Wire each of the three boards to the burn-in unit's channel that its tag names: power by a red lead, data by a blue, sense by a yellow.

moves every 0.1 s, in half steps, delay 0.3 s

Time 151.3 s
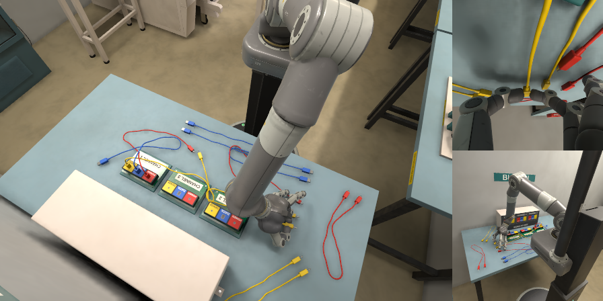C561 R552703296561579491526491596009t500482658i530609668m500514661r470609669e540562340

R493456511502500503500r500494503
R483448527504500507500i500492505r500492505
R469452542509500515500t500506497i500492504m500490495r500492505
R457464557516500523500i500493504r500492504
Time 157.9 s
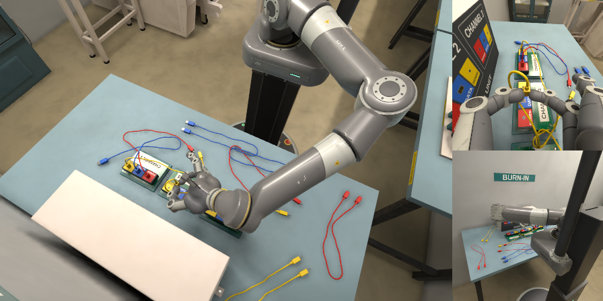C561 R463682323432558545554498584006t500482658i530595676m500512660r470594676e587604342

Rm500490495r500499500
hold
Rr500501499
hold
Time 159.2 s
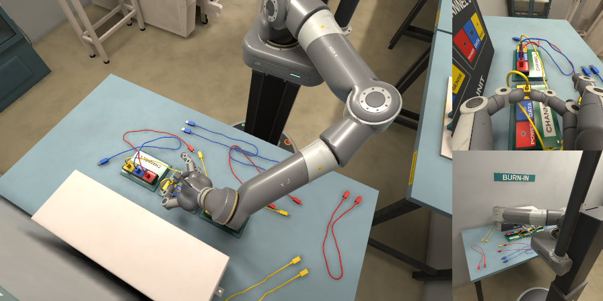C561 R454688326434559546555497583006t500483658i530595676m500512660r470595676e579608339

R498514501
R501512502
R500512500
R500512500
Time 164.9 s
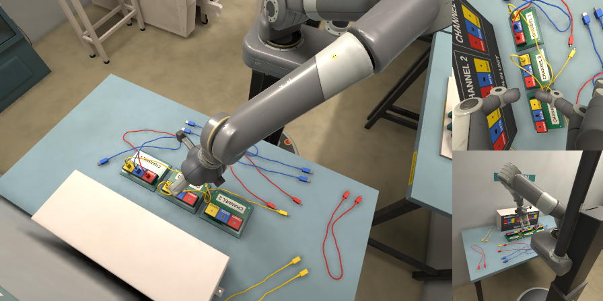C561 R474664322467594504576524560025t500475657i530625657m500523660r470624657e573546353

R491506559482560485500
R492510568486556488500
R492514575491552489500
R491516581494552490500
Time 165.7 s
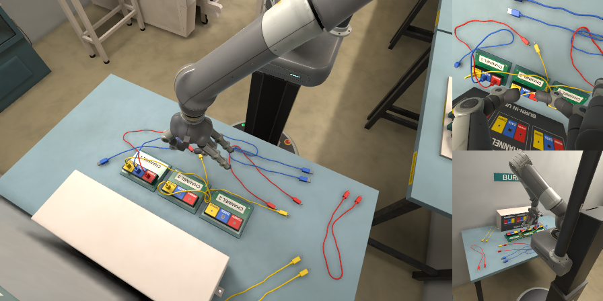C561 R471667349486599498595513473025t500475657i530625657m500523660r470624657e557537356

R491518578499554494500
R491518578500554496500
R492516575498554497500
R494514567496558498500
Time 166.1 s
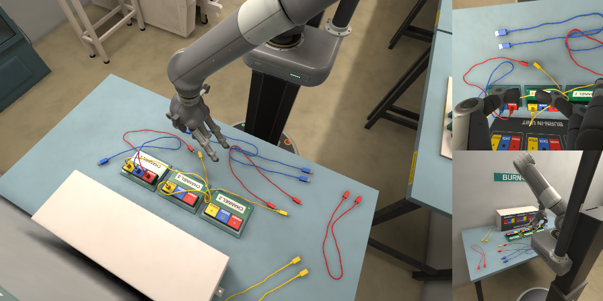C561 R469671369491600499573506432025t500475657i530625657m500523660r470624657e547536355

R493514561496562500500
R494514555496564500500
R495514550496564500500e463508497
R497514544497564502500e470510497
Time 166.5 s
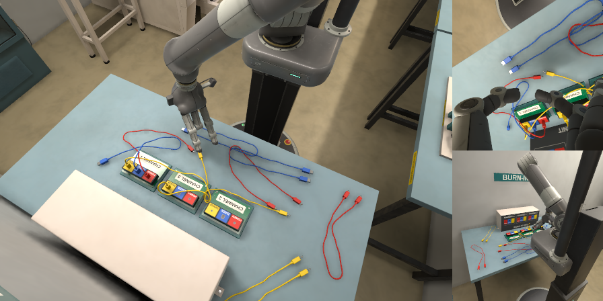C561 R468674383493600500542503409025t500475657i530625657m500523660r470624657e537537355

R495514538497562502500e473508498
R496516533499554503500
R498518527502542503500
R500520516502524503500
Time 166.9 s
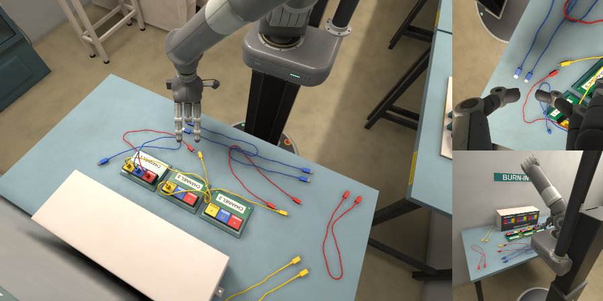C561 R466678395492600500487499401025t500475657i530625657m500523660r470624657e529538355

R501522506501508502500
R499514503
hold
hold
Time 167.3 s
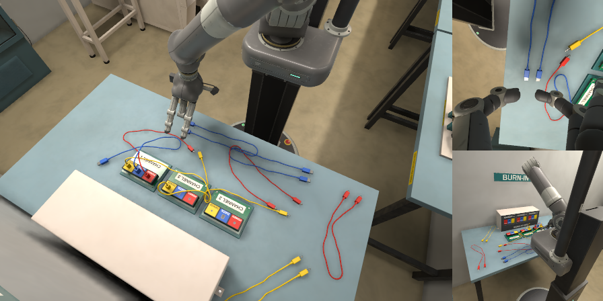C561 R466682399490599503466500406025t500475657i530625657m500523660r470624657e525542353

hold
R500500500
hold
hold
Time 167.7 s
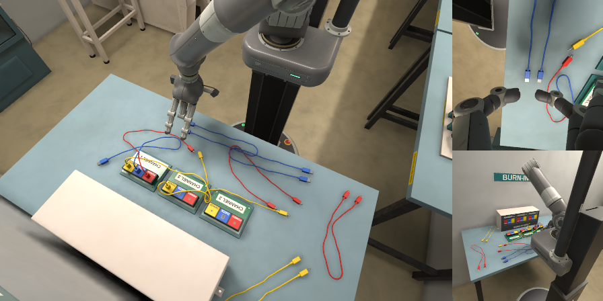C561 R466683399490599503466500406025t500475657i530625657m500523660r470624657e525542353

R503520498502504503500
R509540495503506510500
R515556493508510516500e525554457
R516562492509514523500e550578444
R517562494510518529500e577596439
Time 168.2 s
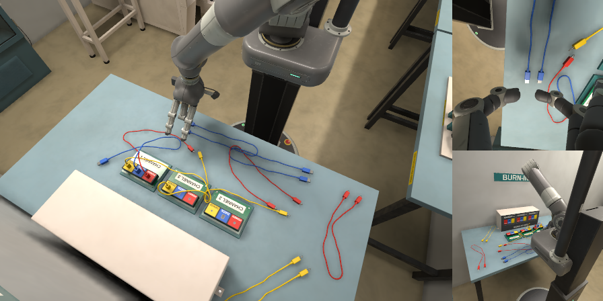C561 R467688398487599505464500407025t500475657i530625657m500523660r470624657e525545351

R514560496510518531500e597608443
R503552501507514524500e573598458
R489542505504506514500e531576474
R479528508501502506500e499548487
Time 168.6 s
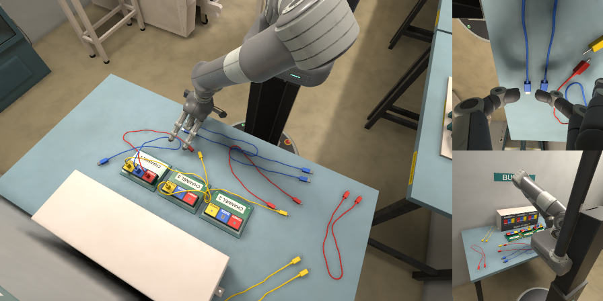C561 R469701397469594516452499412025t500475657i530625657m500523660r470625657e540565338

R477514509t500504500m500498501e482526494
R483508506t500506501m500497502e482514497
Rt500505501
Rt500504501m500496501
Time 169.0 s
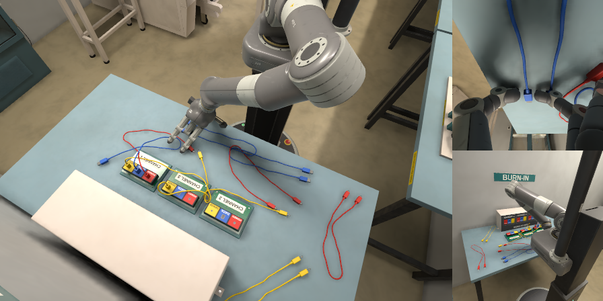C561 R466707399463591518450497414022t500476657i530627655m500522659r470624657e542577335

Rt500503500m500495500
Rm500495500
Rt500498500m500499500
Rt500500499i500496504m500497498r500498502
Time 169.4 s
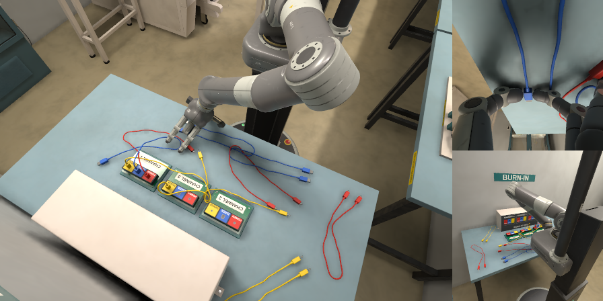C561 R465707399463591518450496414014t500481658i530627655m500518660r470624657e541577334

Rt500501499i500493506m500496497r500494505
Rr500493506
Rt500502499i500492507m500495498r500492506
R499496503r500492506
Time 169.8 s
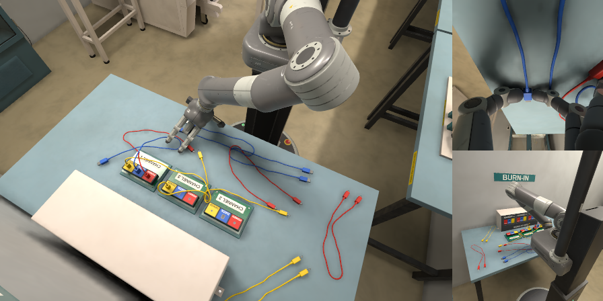C561 R465707399463591517450496414013t500480657i530626656m500517659r470621659e541577334

R499490503r500492506
R499486503i500493506r500492505
R501482502i500492506r500492505
R500484500i500492506r500492505
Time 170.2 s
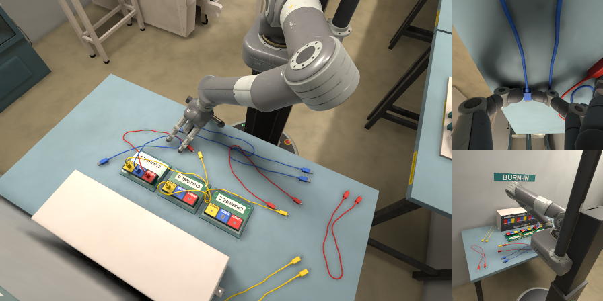C561 R465706399463591517450496414012t500480657i530623659m500516659r470613666e541576335

R500488500t500502500i500492506m500497499
R500492500t500501500i500492505m500498499r500499501
Ri500495503r500503499
Ri500498501m500497499r500504497
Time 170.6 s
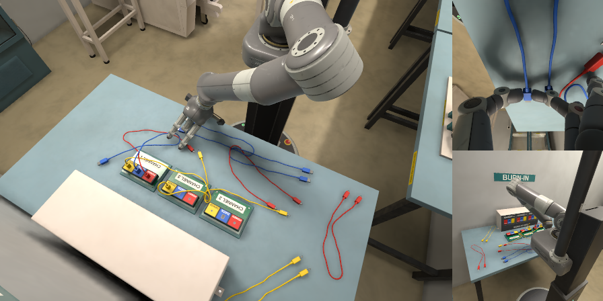C561 R465703399464591518450497414013t500480657i530613666m500516659r470605671e541571336

Rr500504498
hold
hold
Ri500501499r500501499
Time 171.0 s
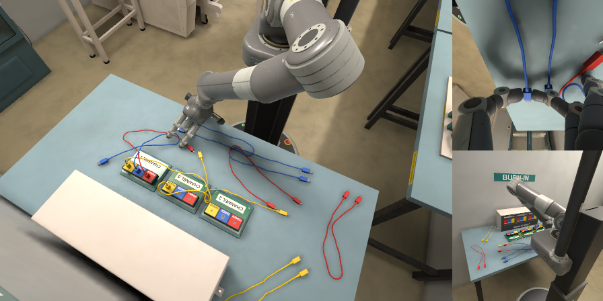C561 R465702399464591518449497414013t500480657i530608669m500516660r470608670e541571336

Rr500502498
Rt500502499i500502499
R496488498t500504498i500499501m500494497r500498501
R494472494t500505498i500493504m500492496r500493504
R489450490i500492505r500492505e498434527
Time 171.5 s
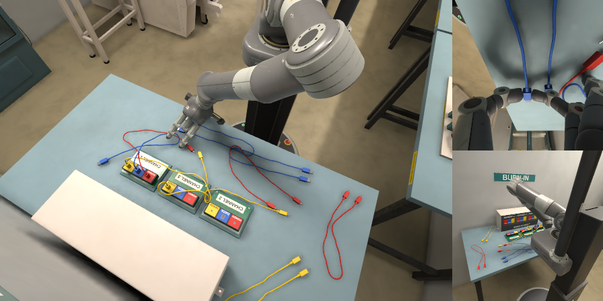C561 R465703399464591518450497414013t500480657i530610668m500516660r470611668e541571336

R484434489t500505498i500492505m500492496r500492505e496410540
R483428487t500506497i500492504m500490495r500492504e502406546
R482428485t500507497i500494503m500488494r500493504e503406555
R484432482503496501500t500509496m500485492e502408562
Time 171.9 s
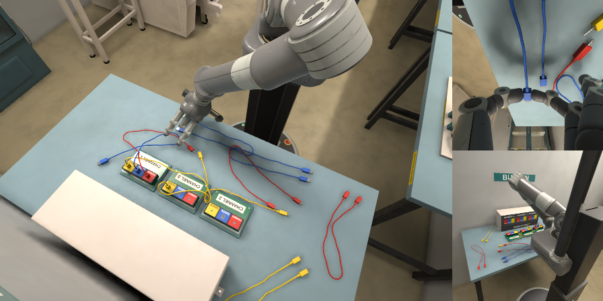C561 R463692397464591518450497414011t500481657i530603672m500516660r470604672e540557342

R488438480509486499500t500510495i500497501m500484491r500496502e522434548
R491446477514476501500t500511495m500482490e554474519
R495452473520468502500i500498501e582514492
R500458469526458501500t500510495r500499500e598538480
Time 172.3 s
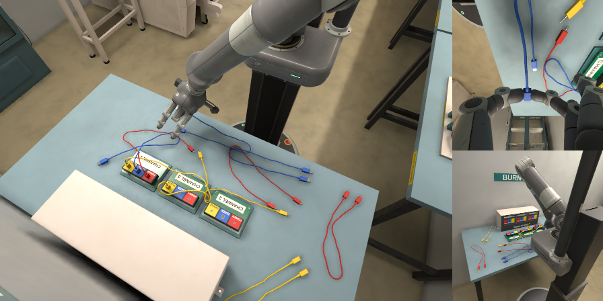C561 R459676393463591519456501410010t500482657i530596676m500515659r470596676e542538354

R502464468531452500500e597544483
R503468466532450499500e592544489
R505474462534452498500e584546491
R507478458534452498500e577548495
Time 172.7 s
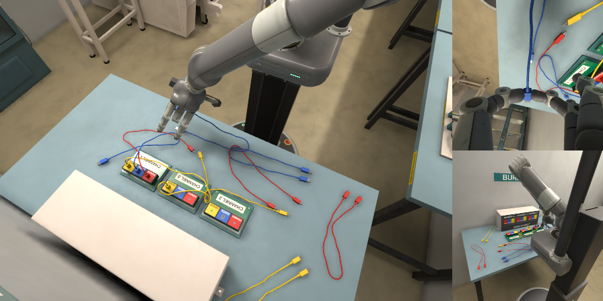C561 R459667387457587522482516403010t500482657i530595676m500515660r470594676e561543352

R508482455534454498500e573550497
R511484453536456497500e568550501
R514488449536458497500e563550504
R516490446535460495500e557550505
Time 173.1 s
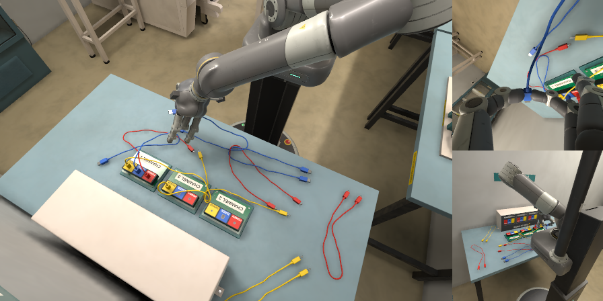C561 R460661377448581527522544413010t500482657i530595676m500515660r470594676e578552351

R517490440535462495500e551546507
R517492436535464495500e544542506
R519492435532466495500e535536507
R519492435532466495500e530534507
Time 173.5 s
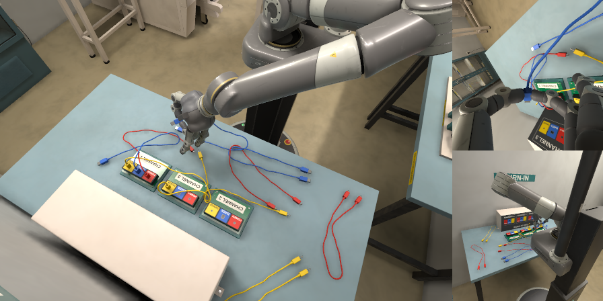C561 R463659366443576531545561435010t500482657i530595676m500515660r470595676e591563352

R519492435534466494500
R520492436535468493500
R518492437537468492500
R517494443538468493500
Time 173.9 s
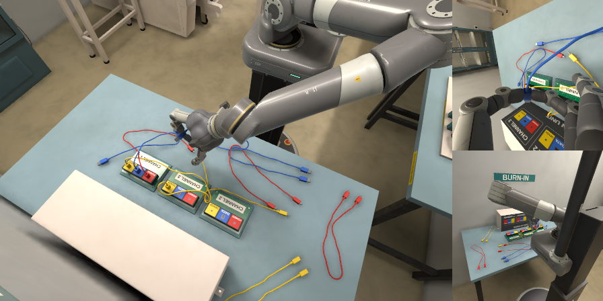C561 R468657351437570534562572467010t500482657i530595676m500515660r470595676e598570354

R514498447541466491500
R513502452545464489500e509536495
R512504458545466489500e511544495
R509508462548466490500e511552495
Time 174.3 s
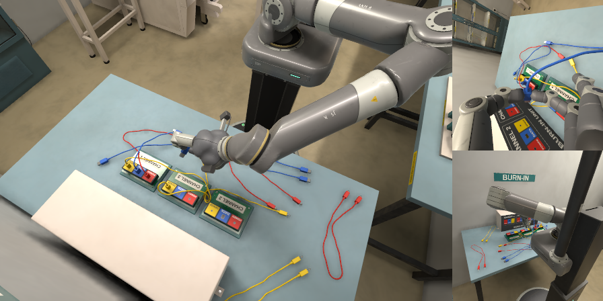C561 R472655338432563538570571507010t500482657i530595676m500515660r470595676e600575354

R507514465549466489500e506550494
R506518468549468489500e503556493
R506522471549470489500e501550495
R503524475548472487500e500552496
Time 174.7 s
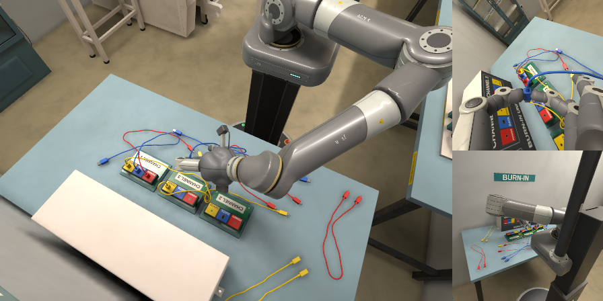C561 R474657329427554541568554549010t500482657i530595676m500515660r470595676e602586352

R501532478548474487500
R500542481548476487500
R497558483540480489500
R491576489525488494500e485580495
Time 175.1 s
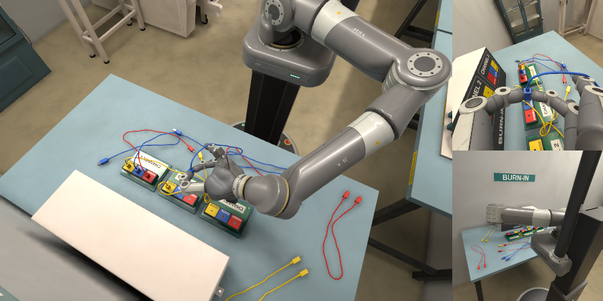C561 R475663323422544544556518581010t500482657i530595676m500515660r470595676e601598351

R490580495511494498500
R490572499i500499500m500483491
R494556501t500511495m500481490
R494536501499500498500
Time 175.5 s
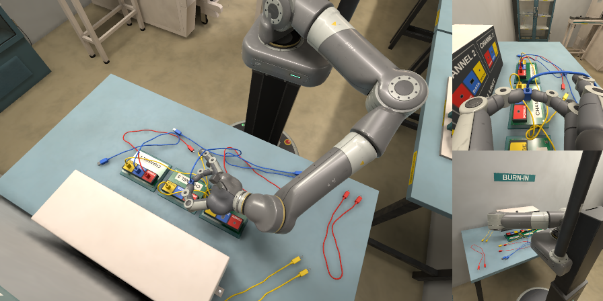C561 R473677321420539545550502587010t500482657i530595676m500515660r470595676e598612349

R498520501t500507497m500486493r500499500
R498508501t500505498i500499500m500491496r500499501
hold
Ri500501500
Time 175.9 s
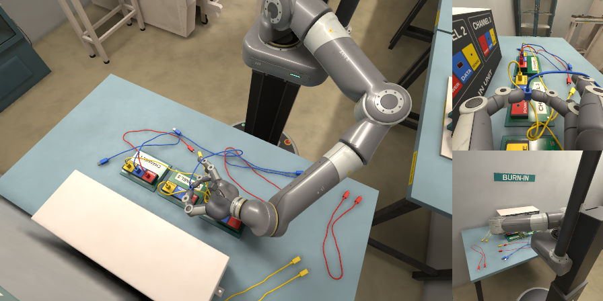C561 R472686321420540545550502587010t500482657i530594676m500516660r470594676e595617348

Rm500490495
hold
hold
R491502496
R481502493
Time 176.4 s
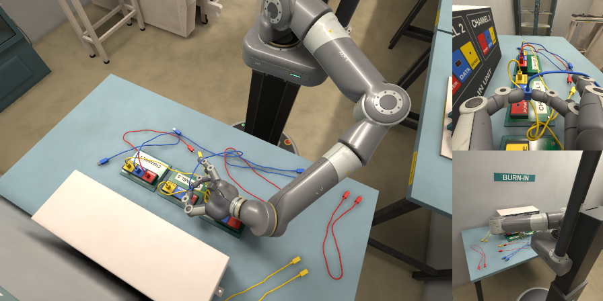C561 R472687321420540545549502587011t500482658i530595676m500516661r470594677e595617348

R471504492
R466506490
R468510489500498500500
R473514491
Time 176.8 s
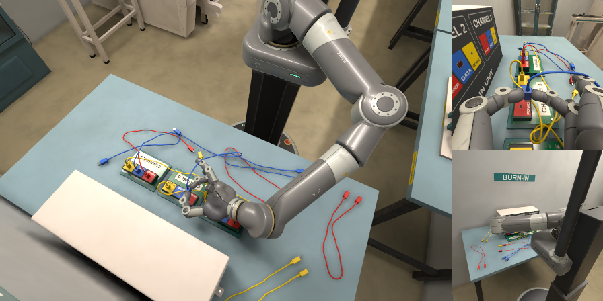C561 R468687320420540545550502587011t500482658i530595676m500516661r470594677e592618347

R484516493
R493516500
R499510505500498500500
R498502513
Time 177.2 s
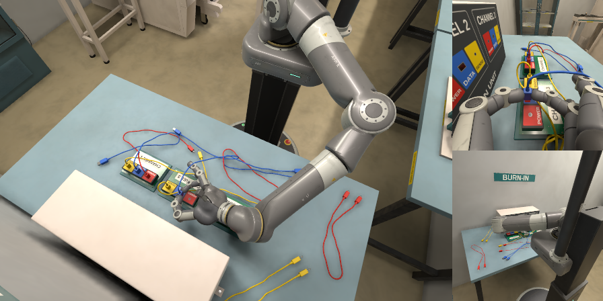C561 R462690318420540545549501587011t500482658i530595676m500516661r470594677e587621344

R494502520t500506497m500488494r500501499
R491502527t500508497m500486493
R492502529t500509496m500485492
R492502529t500510495m500483490
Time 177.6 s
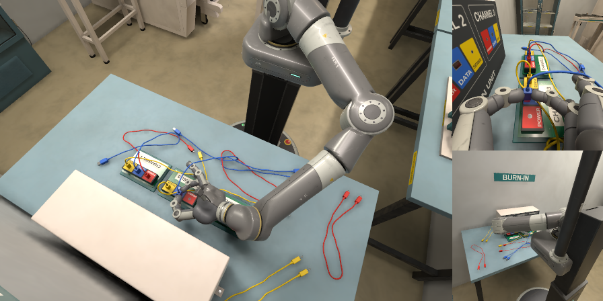C561 R462691320419540544548502587010t500482657i530595676m500516661r470594677e588622345

R493502527t500511494m500481489
R497500518t500512494
R501492509
R505484501t500510495m500483490
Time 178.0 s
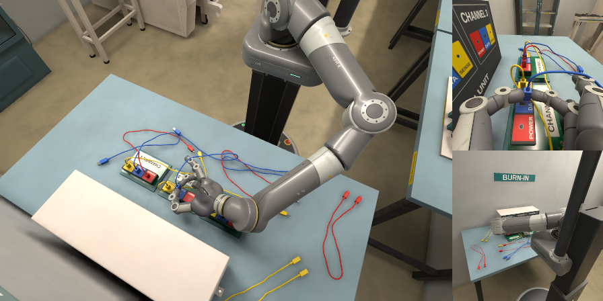C561 R460691325419540544548502587010t500482657i530595676m500515660r470594676e589622346

R516482492t500506497i500498500m500488494r500499501
R529484487t500505498i500499500m500490496
R536488483r500499500
R536492483m500490495
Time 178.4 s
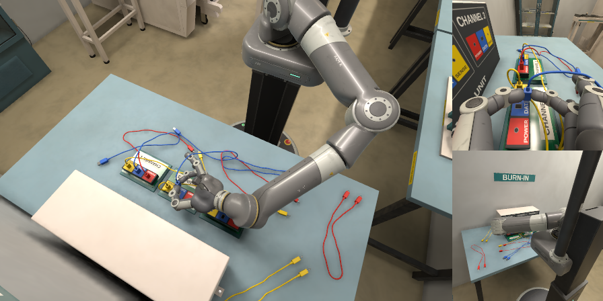C561 R462688326419540544548502588010t500482657i530594676m500515660r470595676e591620347

R531496486i500501500r500501499
R526498489
R518498491e505492501
R511498495e502492499
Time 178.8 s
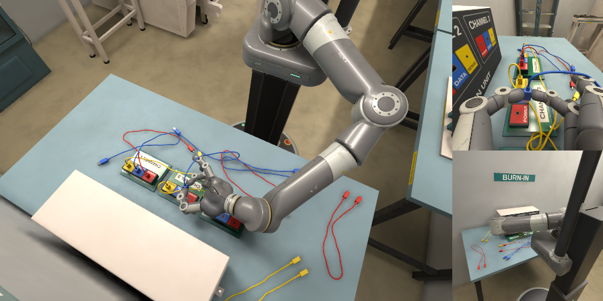C561 R469686322419540544548502588011t500482658i530594676m500516661r470593676e595618349

R505500497e499496498
hold
hold
hold
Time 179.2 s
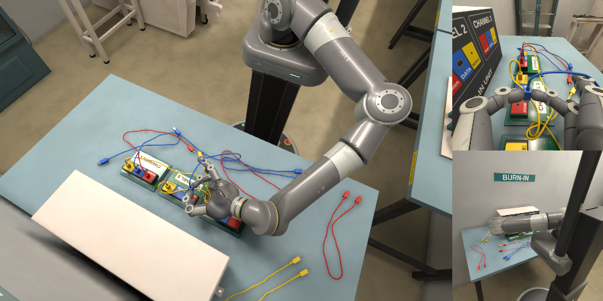C561 R472686321419540544548502587011t500482658i530594676m500516661r470594676e596617349

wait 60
R487502498501500502500
R475506497
R466512495502500503500
R465516493501500506500
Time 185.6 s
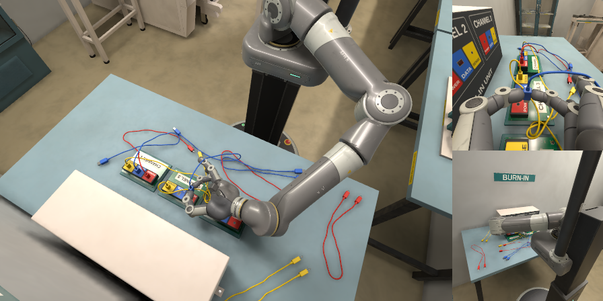C561 R472686320419540544548502587011t500482658i530594676m500516661r470594676e595618348

R476520496501498506500e480522494
R490518499502498503500e488510496
R497510507e498506501
R499502514e508502505
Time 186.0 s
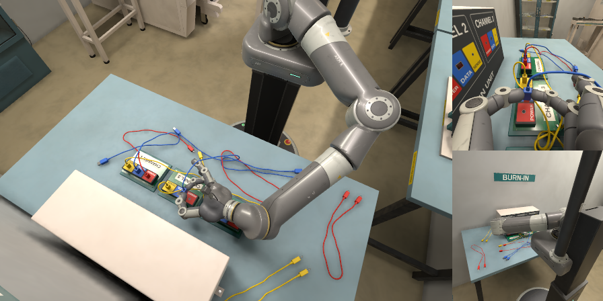C561 R465690319418536545548502587011t500482658i530594676m500516661r470594676e589623346

R500502523t500507497m500489494e514500508
R501502528t500506497e513498506
R498502532t500507497m500488494e511488503
R496504533t500508496m500486492e508492502
